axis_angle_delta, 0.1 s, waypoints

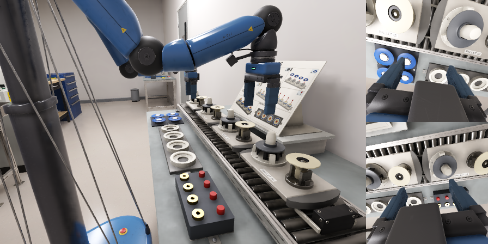R 605 -268 182, 0 0 -100, 4 -100 0, 94. L 525 263 130, 0 0 -100, 4 -100 0, 94. Base. Camera 282 -776 322, 17 93 -31, 98 -19 -3

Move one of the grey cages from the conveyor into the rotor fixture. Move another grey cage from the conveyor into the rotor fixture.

right position: 0.3 -1.6 -1.0; rotation: -0.03 -0.06 -1.00 2.2
left position: 2.1 -1.6 0.9; rotation: -0.07 -0.02 -1.00 2.3
base: 0.1 0.0 0.0
